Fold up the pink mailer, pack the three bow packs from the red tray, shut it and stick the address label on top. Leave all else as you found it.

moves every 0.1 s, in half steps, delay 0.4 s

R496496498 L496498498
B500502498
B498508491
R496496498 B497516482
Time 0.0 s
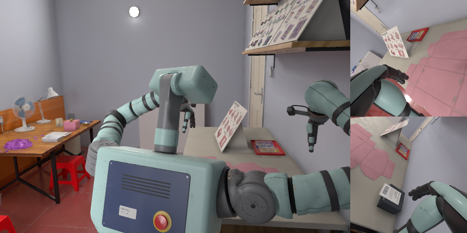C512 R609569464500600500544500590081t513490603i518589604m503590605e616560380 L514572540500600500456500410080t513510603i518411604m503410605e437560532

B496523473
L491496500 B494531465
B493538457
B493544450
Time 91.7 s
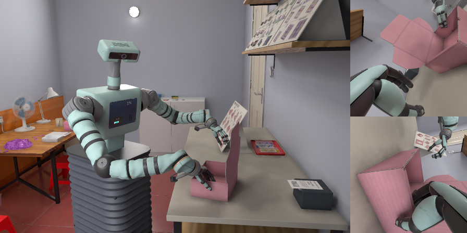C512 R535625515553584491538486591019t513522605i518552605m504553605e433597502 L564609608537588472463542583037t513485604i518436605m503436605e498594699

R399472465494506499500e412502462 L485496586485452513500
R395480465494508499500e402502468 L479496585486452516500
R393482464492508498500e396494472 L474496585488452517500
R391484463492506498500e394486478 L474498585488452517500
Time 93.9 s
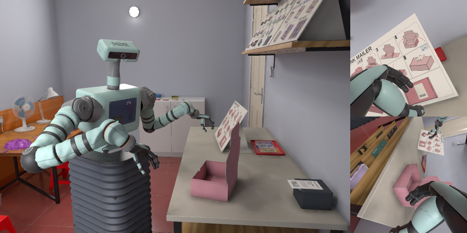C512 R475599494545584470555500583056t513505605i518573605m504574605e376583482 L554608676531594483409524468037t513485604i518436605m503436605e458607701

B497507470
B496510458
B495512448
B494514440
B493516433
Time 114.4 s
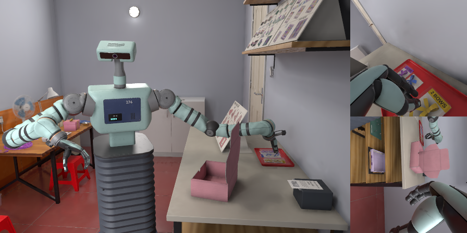C512 R404599501517584449595500532056t513505605i518573605m504574605e318583552 L640626618531595497473505404003t513473604i518458605m503457606e550594624

L495498502500498500500t500516499i500484499m500484499
L495500502500498500500t500511499
L496500500500498500500t500505500
L496500500500498500500
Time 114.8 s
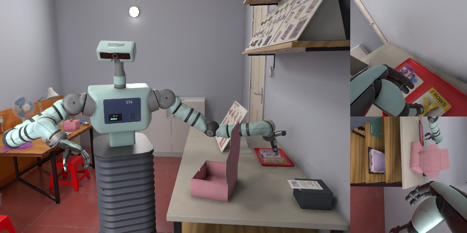C512 R404599501517584449595500532056t513505605i518573605m504574605e318583552 L640627617531595497475505403043t513489605i518433606m503433606e550594623

L496500500500498500500
L496500500500498500500
L495498502500498500500
L495498502500498500500
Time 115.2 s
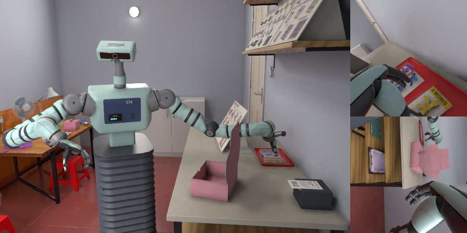C512 R404599501517584449595500532056t513505605i518573605m504574605e318583552 L639627617531595498476506403069t512501604i518420605m503420605e550594622

L496500500500498500500
L496500500500498500500
L496500500500498500500
L496500500500498500500
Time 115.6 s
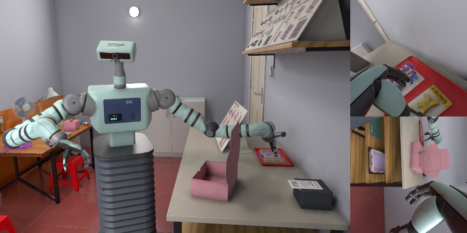C512 R404599501517584449595500532056t513505605i518573605m504574605e318583552 L638628617531595498478506403069t512502605i518420605m503420605e550594622

L496500500500498500500
L496498500500498500500
L496498500498498499500
L496498500498498499500
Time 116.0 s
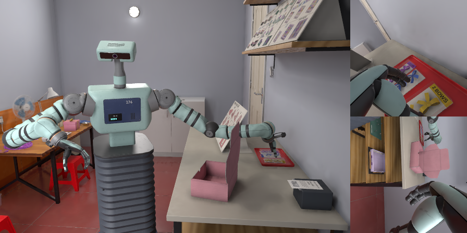C512 R404599501517584449595500532056t513505605i518573605m504574605e318583552 L638629617531595499479506402069t512502605i518420605m503420605e549595621

hold
hold
L498512504t500499500i500503500m500502500
L498528504t500496500i500506500m500506500
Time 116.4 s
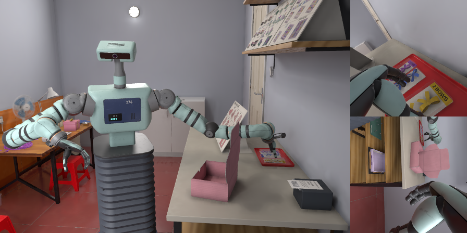C512 R404599501517584449595500532056t513505605i518573605m504574605e318583552 L637629617531595499481505402069t512502605i518420605m503420605e549595621

L499532502i500506500
L499530502t500496499i500506500m500505500
L497516503t500496499i500506500m500505500
L497502501500502500500t500496500i500506500m500505500
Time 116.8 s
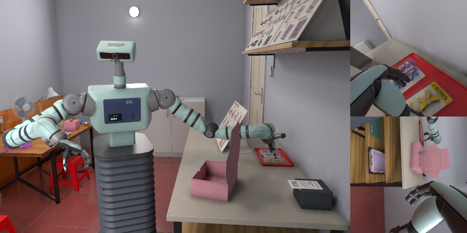C512 R404599501517584449595500532056t513505605i518573605m504574605e318583552 L637631617531595499481505402069t512501605i518421605m503420605e549595621

Lt500494500i500506500m500505500
L497496501t500499500i499500500m500505500
Lt500498500i500501500m501500500
Lt500490500i500506500m500501500
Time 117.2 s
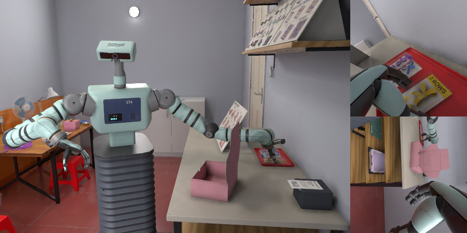C512 R404599501517584449595500532056t513505605i518573605m504574605e318583552 L637638617531595499481505402056t513496604i518428605m503427605e549595621

Lt501482499i500511499m500503499
Lt501478498i499514499m500506499
Lm500507499
Lt501479498i499515498m500508499
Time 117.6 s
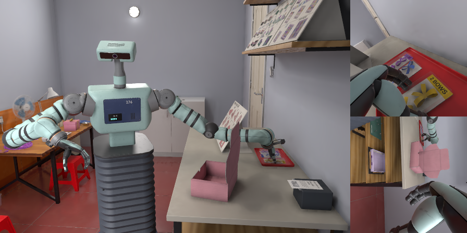C512 R404599501517584449595500532056t513505605i518573605m504574605e318583552 L637638617531595499480505402054t513496604i518430605m503430605e549596621

hold
L497492501i500514498m500507499
L497474501e505496504
L499454502e505494504
L498446504e504494500
L497448501e504494495
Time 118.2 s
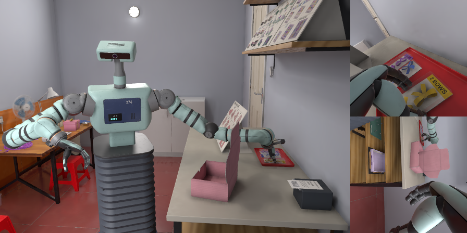C512 R404599501517584449595500532056t513505605i518573605m504574605e318583552 L637638617531595499480505402051t512494604i517431605m503431605e549596621

L497466501e504494495
Le503498497
hold
hold
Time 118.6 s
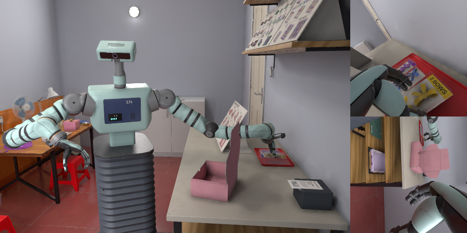C512 R404599501517584449595500532056t513505605i518573605m504574605e318583552 L637627617531595499480505402051t512494604i518431605m503431605e549595622

L475486497500520500500
L452476495500542500500
L444474498500550500500
L444474498500552500500e457544566
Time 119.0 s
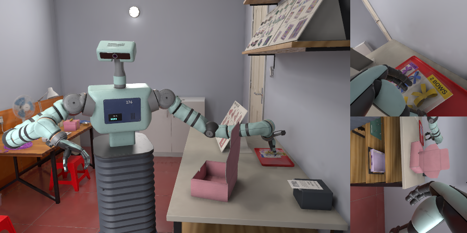C512 R404599501517584449595500532056t513505605i518573605m504574605e318583552 L637626617531595499480505402051t512494604i518431605m503431605e549595622

L443474496499552502500e461532566
L443474494499550502500e465524561
L444474492499550502500e466516559
L442474491499552502500e471510555
